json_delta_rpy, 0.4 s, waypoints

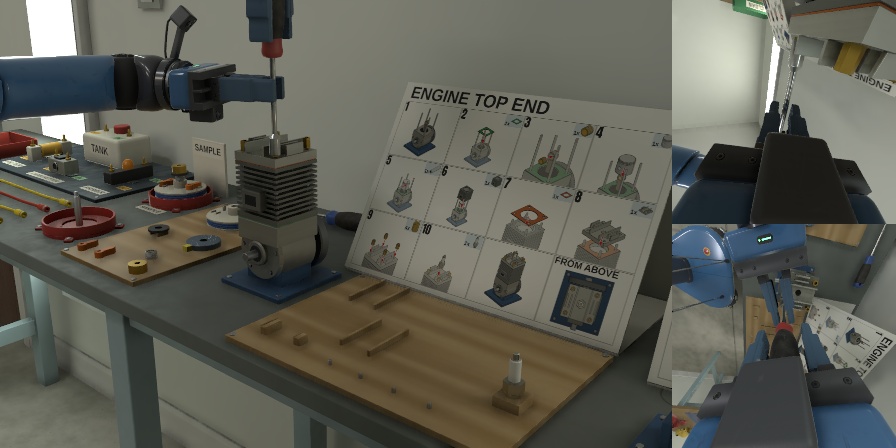R 644 83 348, 0 0 -100, 94 33 0, 48. L 642 85 275, 34 -94 0, 94 34 0, 16. Base. Camera -45 -606 415, 72 61 -31, 65 -76 0

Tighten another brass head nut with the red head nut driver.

{"right": {"position": {"x": 0.2, "y": -0.3, "z": 0.4}, "rotation": {"roll": 0.0, "pitch": 0.1, "yaw": 53.5}}}
